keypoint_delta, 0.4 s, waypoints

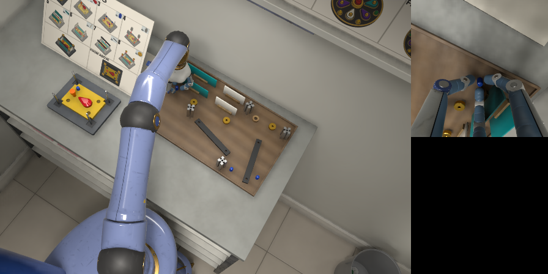R -13 1202 721, 0 100 1, 60 -1 80, 21, tips 0 -18 146, 16 9 147, -16 9 147. Base. Camera 2079, 7 91 40, 100 -7 0

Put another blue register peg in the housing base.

R500500500505500509494500494t500505500i496497500m504498500 B500500500
